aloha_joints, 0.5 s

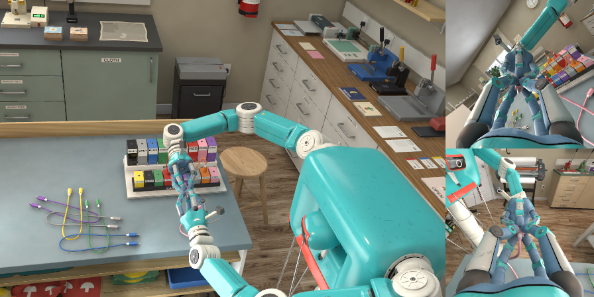R joints 36 74 -41 86 157 -77 42, 427 -304 225, -8 96 -26, 72 -12 -69, 10, tips 0 -11 124, 12 0 125, 0 12 124, -12 0 124. L joints 67 -2 -79 57 -137 -31 -66, 425 -280 218, 7 -96 25, -100 -8 0, 7, tips 0 9 123, 11 0 123, 0 -12 123, -11 0 123. Torso joints 514. Base. Camera 670 744 1123, -26 -79 -56, -97 23 12
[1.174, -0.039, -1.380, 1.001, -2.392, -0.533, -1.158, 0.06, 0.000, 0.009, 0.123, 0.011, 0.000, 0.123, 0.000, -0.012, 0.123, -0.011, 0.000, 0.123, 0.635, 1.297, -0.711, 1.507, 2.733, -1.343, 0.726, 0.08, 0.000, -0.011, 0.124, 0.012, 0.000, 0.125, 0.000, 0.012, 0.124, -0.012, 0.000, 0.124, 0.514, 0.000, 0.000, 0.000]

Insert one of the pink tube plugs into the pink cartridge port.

[1.174, -0.039, -1.380, 1.001, -2.392, -0.533, -1.158, 0.00, 0.000, 0.000, 0.119, 0.000, 0.000, 0.117, 0.000, 0.000, 0.117, 0.000, 0.000, 0.117, 0.635, 1.297, -0.712, 1.508, 2.732, -1.343, 0.727, 0.00, 0.000, -0.003, 0.119, -0.002, 0.000, 0.116, 0.000, 0.000, 0.117, 0.000, 0.000, 0.117, 0.514, 0.000, 0.000, 0.000]
